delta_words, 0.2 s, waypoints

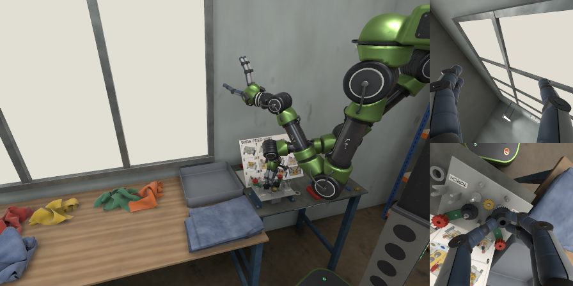R 305 771 1049, -3 100 -3, -63 -4 -77, 12, tips 0 -15 145, 12 15 146, -12 13 146. L 80 184 998, -58 -62 53, -46 79 41, 126, tips 0 75 145, 12 -74 147, -12 -74 147. Base. Camera 924, 0 45 89, 100 1 0

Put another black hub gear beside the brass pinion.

R right 1 down 2 away 3 tipnear 1 close 12t500508497i500491497m500493498 L right 0i500500500m500500500 B500500500
